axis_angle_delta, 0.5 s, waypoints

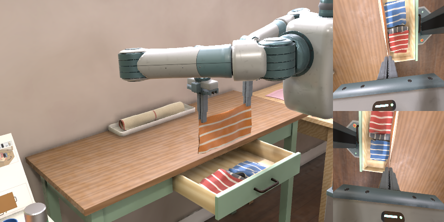R 465 -125 1042, 0 0 -100, 100 -1 0, 2. L 467 147 1042, 1 0 -100, -100 1 -1, 2. Base. Camera -589 1182 1622, 73 -59 -34, -64 -77 -4

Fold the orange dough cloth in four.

right position: -1.6 0.0 -3.4; rotation: 0.39 -0.15 0.91 0.5; gripper: 0.1
left position: -1.5 0.0 -3.4; rotation: 0.04 0.98 0.22 0.4; gripper: 0.0
base: 0.0 0.0 0.0
